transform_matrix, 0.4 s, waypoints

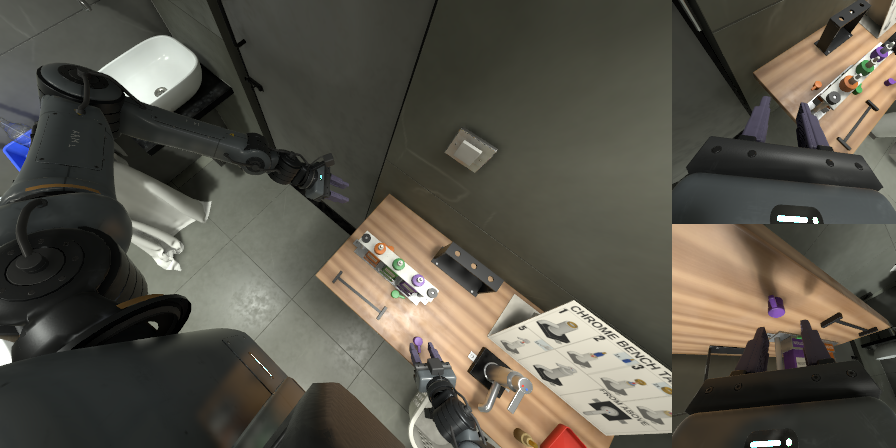R 284 -236 967, 43 41 -81, -69 73 1, 46. L 468 239 1114, 47 -57 -67, -77 -64 0, 38. Base. Camera 200 34 1814, 24 21 -95, 66 -76 0
right matrix: -0.590 -0.686 0.427 0.284 -0.551 0.728 0.408 -0.236 -0.590 0.005 -0.807 0.967; gripper: 0.046
left matrix: 0.431 -0.768 0.473 0.468 -0.515 -0.640 -0.570 0.239 0.741 0.002 -0.671 1.114; gripper: 0.038
base: 0.000 0.000 0.000

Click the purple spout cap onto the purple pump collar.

right matrix: -0.566 -0.697 0.441 0.288 -0.549 0.717 0.429 -0.243 -0.615 0.000 -0.788 0.960
